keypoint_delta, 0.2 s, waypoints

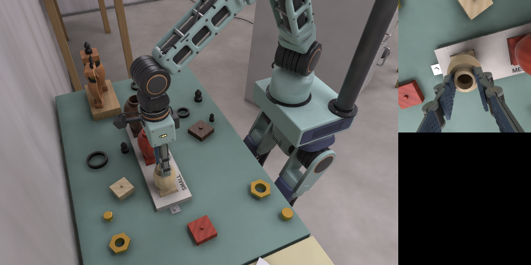R -100 644 531, 0 100 0, -39 0 92, 32. Base. Camera 1673, 0 70 71, 100 0 0

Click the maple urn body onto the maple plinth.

R499500501508500487496500513
